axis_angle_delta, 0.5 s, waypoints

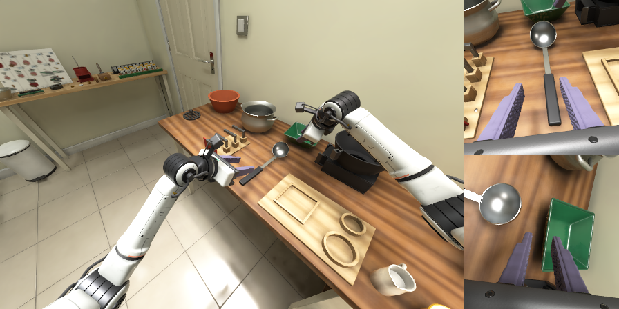R 686 -294 110, 61 -6 -79, 65 -54 54, 30. L 545 -42 87, 58 -62 -53, -73 -68 0, 56. Base. Head 0 42. Camera 154 0 489, 74 0 -67, 0 -100 0

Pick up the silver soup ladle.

right position: 0.1 -0.1 -0.1; rotation: -0.25 -0.79 -0.56 0.6
left position: 0.5 -1.8 0.0; rotation: 0.00 0.00 -1.00 1.0
base: 0.0 0.0 0.0
